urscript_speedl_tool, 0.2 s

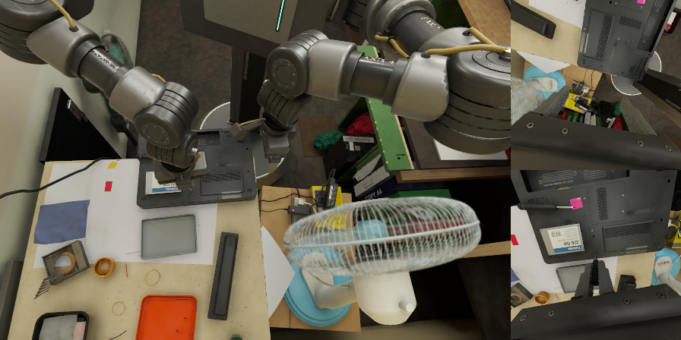R -105 669 230, 0 100 0, 98 0 21, 10. L 90 602 297, -1 100 0, -11 0 99, 92. Base. Camera 1529, 9 92 37, 99 -10 0

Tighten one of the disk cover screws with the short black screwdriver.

speedl(in_tool([0.000, 0.001, 0.002, 0.01, 0.00, -2.00]), a=5) # right
rq_move(255) # right
speedl(in_tool([0.000, 0.000, 0.000, 0.00, 0.00, 0.00]), a=5) # left
rq_move(41) # left
set_base([0.000, 0.000, 0.00])
